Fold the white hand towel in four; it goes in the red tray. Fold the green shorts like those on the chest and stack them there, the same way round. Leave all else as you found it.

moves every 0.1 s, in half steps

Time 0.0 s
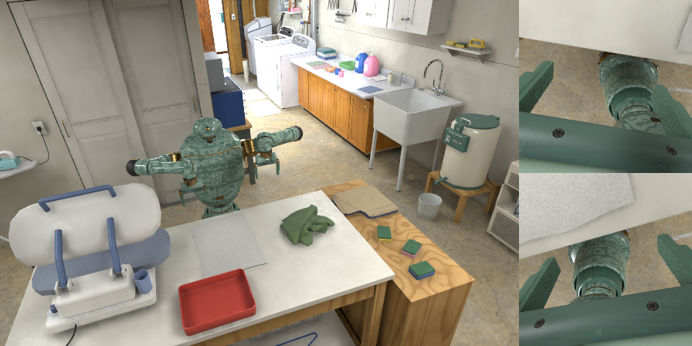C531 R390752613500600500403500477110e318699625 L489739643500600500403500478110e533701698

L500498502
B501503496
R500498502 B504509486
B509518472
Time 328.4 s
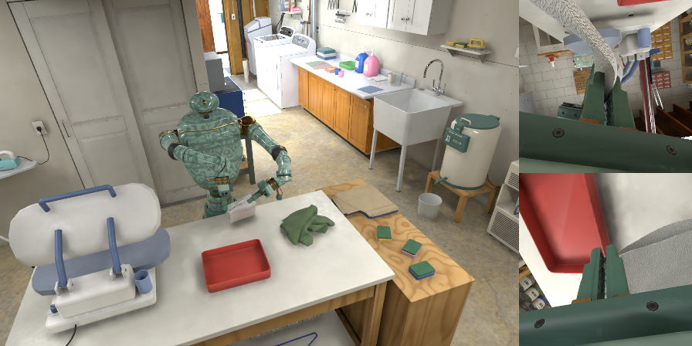C531 R436736572502593463477536590004e375683632 L463735579415538463523464410005e507719671

R505490480492500499500 L505490482490500497500
R504492486494500499500 L504492488e485502490
L503496494
L498500498498500500500
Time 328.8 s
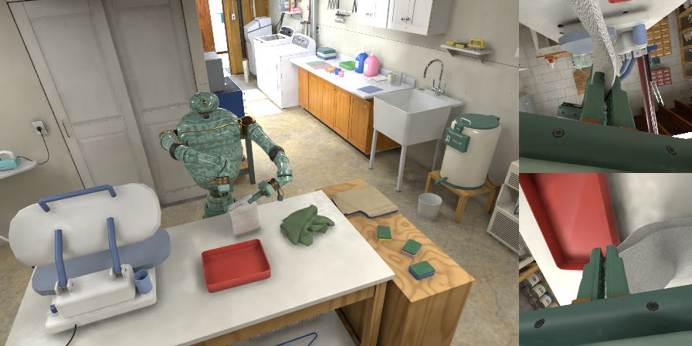C531 R437735569503592460478540589004e376684633 L464734576415537462522460411005e503718669

R498498500498500500500 L500498500
hold
hold
hold
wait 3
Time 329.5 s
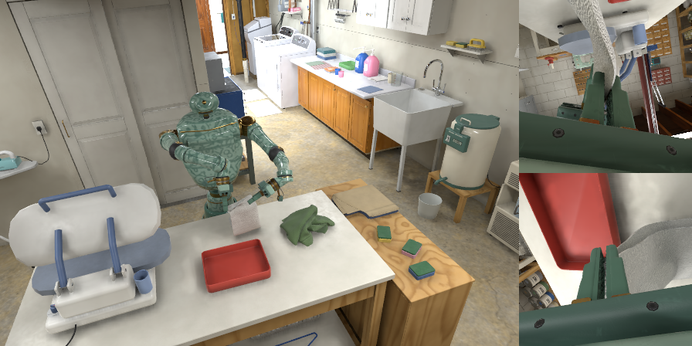C531 R437735569503591459478540589004e376684633 L464734576415537462522459411005e503718669

hold
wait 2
R501500510498500500500 L501500510
R503502521 L501504520498500500500
R503504533496500497500 L503508533496500499500
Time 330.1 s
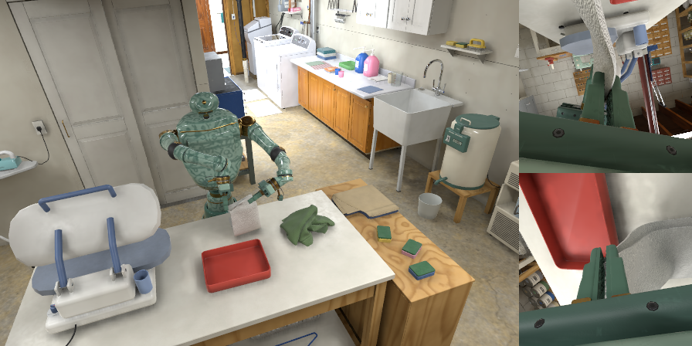C531 R437736571503591459478541588004e375683632 L464735578416537461522459412005e506720671

R504508541496500497500 L504510541
R504512543496500497500 L504512545496500499500
R502512543496500499500 L502512545
R502512543 L500514544496502499500
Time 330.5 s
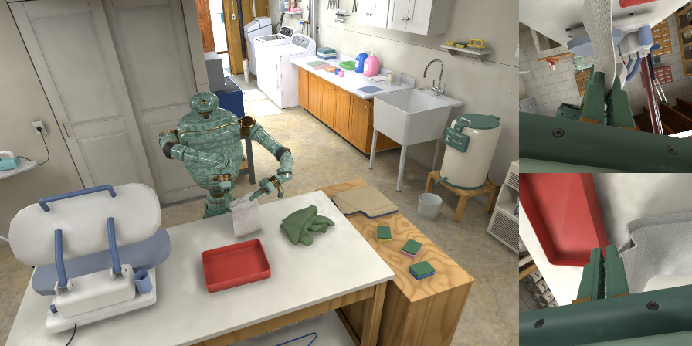C531 R438738580504590456478544587004e369681631 L465737587416537460522457413005e513726680

R500514542498500500500 L500516542
R498516542 L500516542498500498500
R498516542498500498500 L498516542499498496500
R498516542496500497500 L498518542499498496500
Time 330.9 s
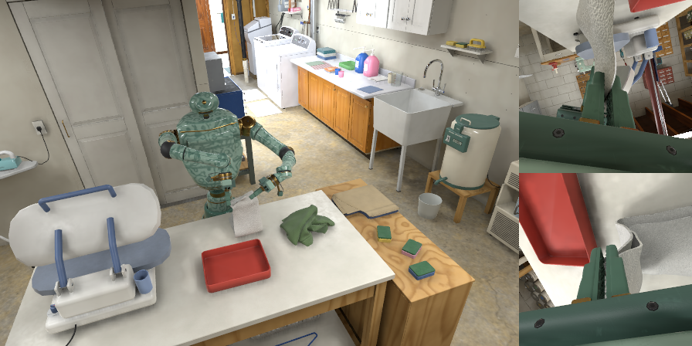C531 R438742589505589455479545587004e367680630 L465741596417538459522455413005e519730689

R498518542 L498520542499498496500
R496520540 L496522540499498494500
R497522538498500500500e495512495 L494522540499498494500
R495524538496498499500e495512495 L495524538499498494500
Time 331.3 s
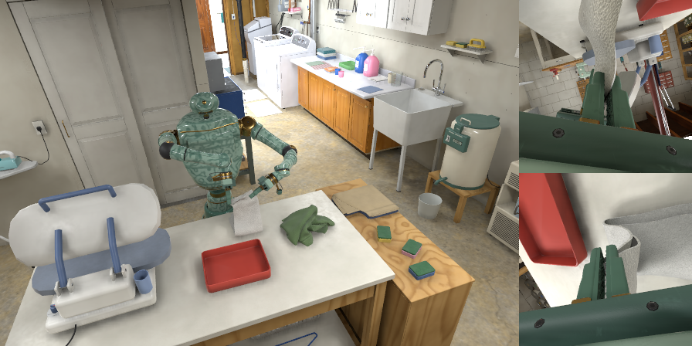C531 R437747597505588453479547586004e365680629 L464746605420541457522454414005e524732697

R495526538 L495526536497498495500
R495526534496500499500 L493526533497500495500
R493530533496502499500 L494528531497500495500
R494530529494500499500 L494530527497498495500
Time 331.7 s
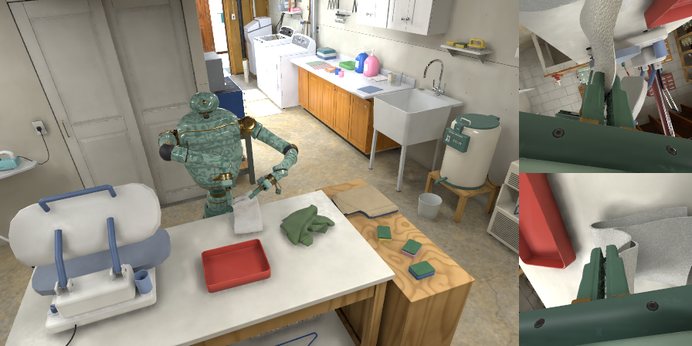C531 R436752603505587451479549585004e365682629 L463751611421543456521451415005e526734704

R496532530494500499500 L494532527497498495500
R496534530 L494532527497498493500
R494534527496500499500 L494532525495498495500
R494534525494500497500 L495534521495498495500
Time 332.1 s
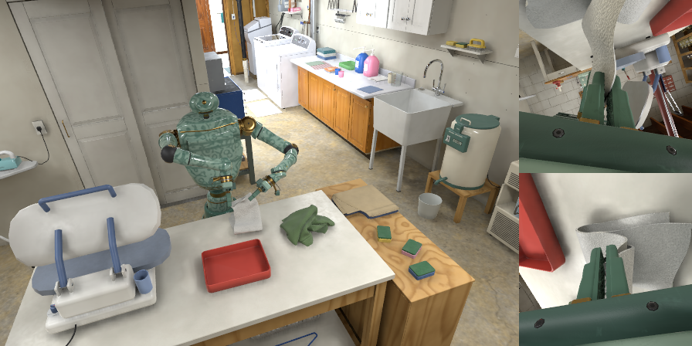C531 R435761610506585448479552583004e366685629 L462759617424544453521448417005e527736710

R495536523 L497536520497498495500
R495536523496498497500 L495534520497498495500
R495536523497496495500 L495536520497498495500
R495538523497496495500 L495536518497496495500
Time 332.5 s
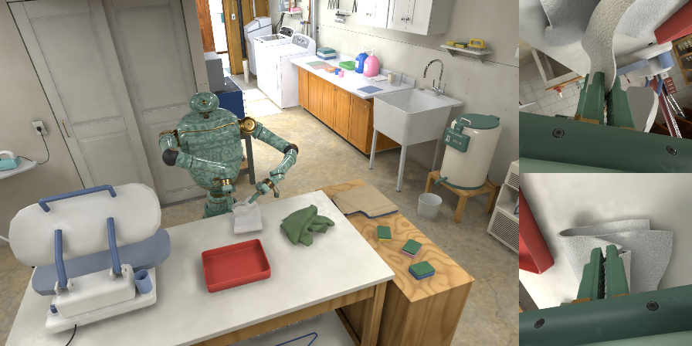C531 R434769615509584446479554581004e367690628 L461767621426545451520446419005e527738715

R495538521497498495500 L496536514497496495500
R495538520497498493500 L498538514497498495500
R495536520497496493500 L498538512497498495500
R496530516497496495500 L499532508497498495500
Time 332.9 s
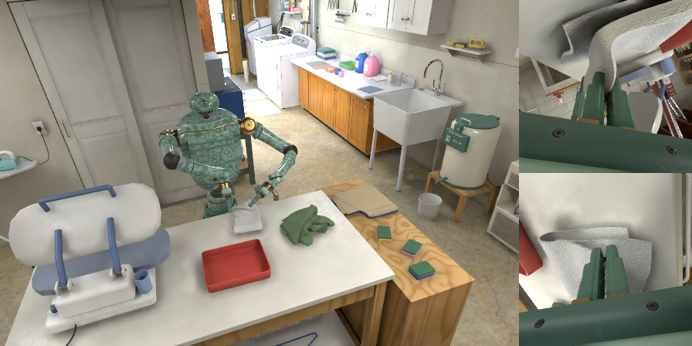C531 R433777618513582444480557580004e367695628 L460775623428547449520443420005e526741718

R496522512499498496500 L499522506499498496500
R497514506 L499512504
hold
hold
hold
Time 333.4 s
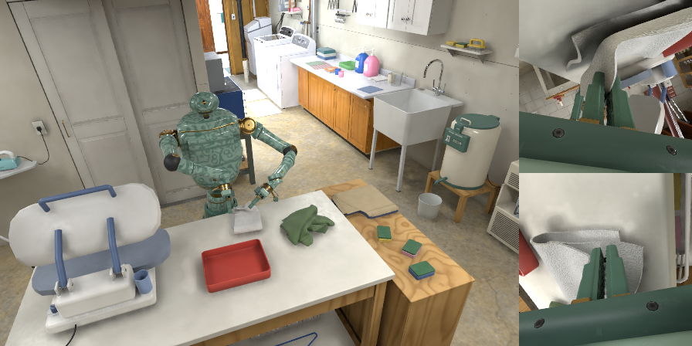C531 R433779619515582444481558579005e367697628 L460777624429547448520443420005e526742719

R499500504 L500500502
R497502508 L499502506
R497502510 L499502510
R497502510 L499502510
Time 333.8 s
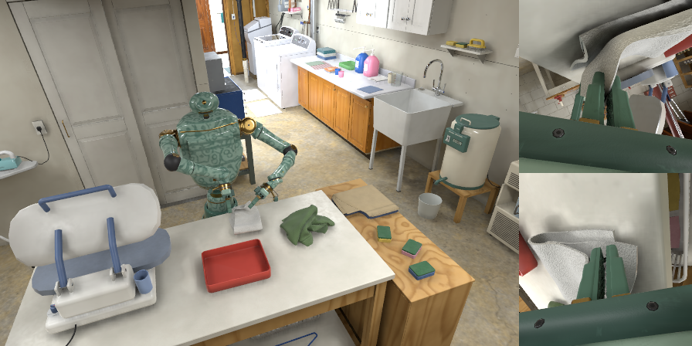C531 R433780621514582444480558579004e368697628 L460778626429547448520443420005e526742720

hold
hold
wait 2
R491498505500500500540 L507498505498500500540
R482496512 L517494510
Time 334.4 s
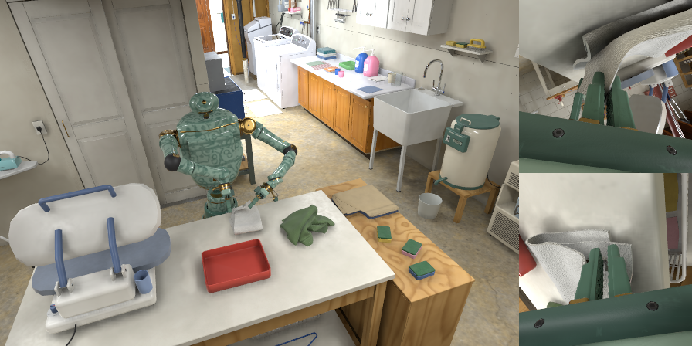C531 R432780622514582445480557580023e367697628 L460778626429547448520443420008e527741721

R476490513 L526490518
R472484510 L531490525500500500500
R471480508 L532488529
R471474504 L530484529
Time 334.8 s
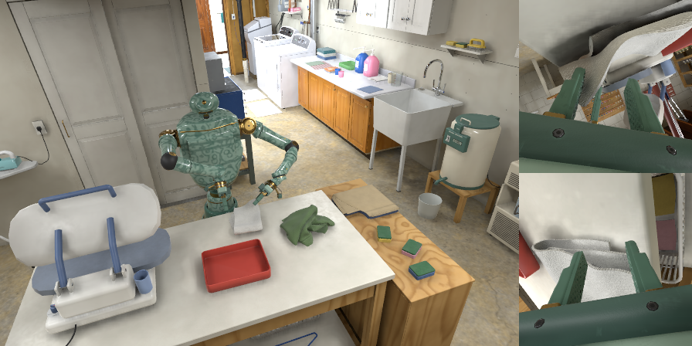C531 R427777624514582444480557579044e364694627 L467776631429547448520442421045e530737726

R478466499 L522482527
R488462496504500501500 L512484528498500498500
R502464488510498499500 L503488523497498495500
R513468482516496500500 L496490516495496493500
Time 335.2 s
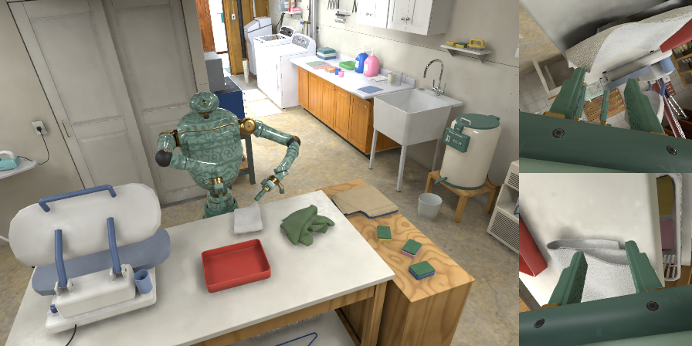C531 R424770623515584447480555581044e358689626 L470772636430548447519441422045e533732732

R518472476522496501500 L494492511493494491500
R520476475524498499500 L495492507491494491500
R524480475524498499500 L495494507492492489500
R524482473524496499500 L495494507492492489500
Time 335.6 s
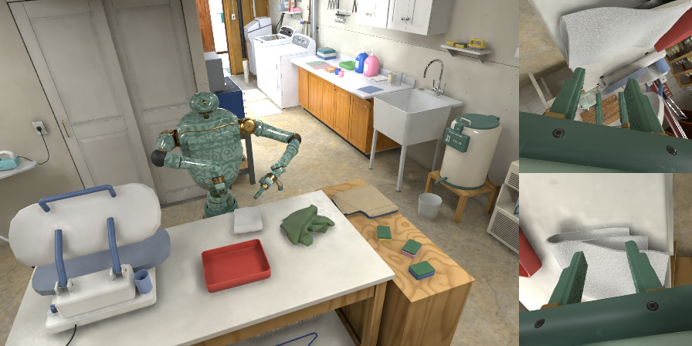C531 R428764618516591463478540589044e353688626 L469771638436549441519435426045e534728734

R526484473522496499500 L495494505492492489500
R526488473522498501500 L493496507492494489500
R530494474522500503500 L491498507491494491500
R534500475520500503500 L489500508491492491500e497508510
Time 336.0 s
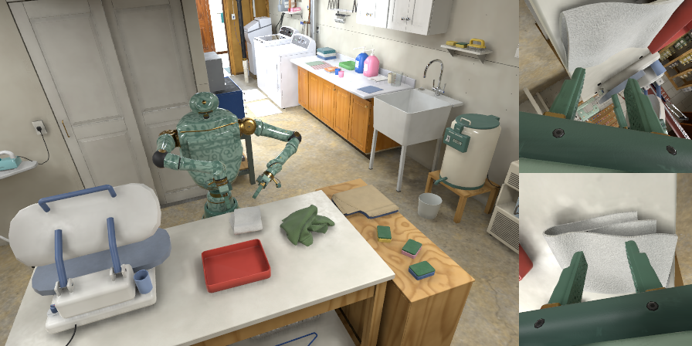C531 R434762612515597479476524594044e356690626 L467770639443550435517429431045e535727736

R536504477516500502500 L485500506491492491500
R533506478514500504500 L483498506493492491500
R535510483514500504500 L483498506495492491500
R536512485512500504500 L483498504495492491500
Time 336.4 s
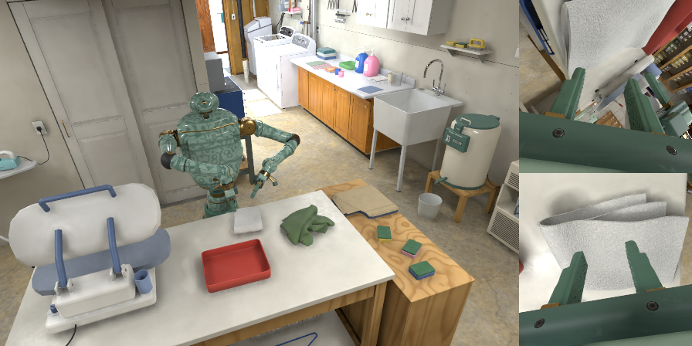C531 R442763607513599491475512596044e366694628 L464770641450550429516425436045e532733738

R536516485511500506500 L482500501495494493500
R536518487509500505500 L482500501495494493500
R536520489507500505500 L482500501497494493500
R534522491505502505500 L482498501497494493500
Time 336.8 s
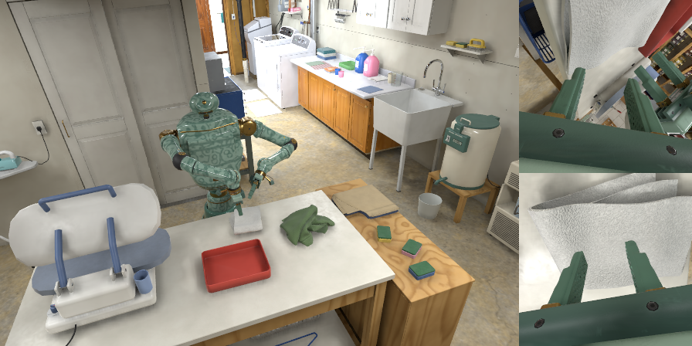C531 R450767604509600499475503597044e380699633 L460770641456550425515422439045e528741740

R527520494503502505500 L486498500497494495500
R519514495502500502500 L490498501
R510506497
hold
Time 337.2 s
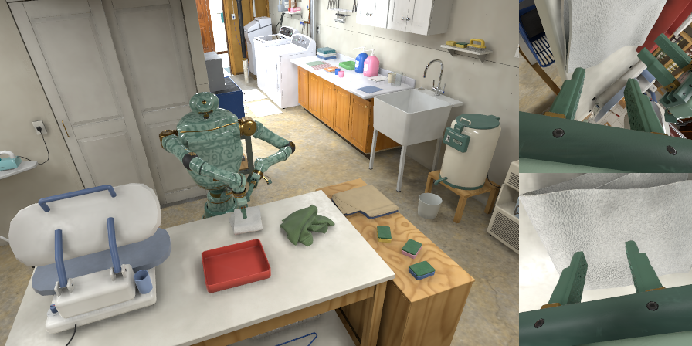C531 R454770603507600502475500597044e389703639 L458770641460550423515421440045e525745740

hold
hold
hold
R500506500500500502486
